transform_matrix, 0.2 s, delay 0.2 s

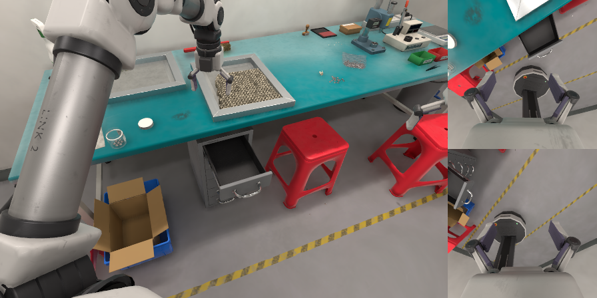R 680 -247 999, 0 0 -100, 0 -100 0, 96. L 665 333 960, 0 -1 -100, 23 -97 1, 96. Camera 128 35 1367, 60 29 -74, 43 -90 0
right matrix: 1.000 0.000 -0.002 0.680 0.000 -1.000 0.000 -0.247 -0.002 0.000 -1.000 0.999; gripper: 0.096
left matrix: 0.974 0.227 0.000 0.665 0.227 -0.974 -0.008 0.333 -0.002 0.008 -1.000 0.960; gripper: 0.096

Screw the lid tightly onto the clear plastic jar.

right matrix: 1.000 0.000 -0.001 0.680 0.000 -1.000 0.000 -0.247 -0.001 0.000 -1.000 0.999
left matrix: 0.888 0.460 0.001 0.650 0.460 -0.888 0.003 0.423 0.002 -0.003 -1.000 0.920
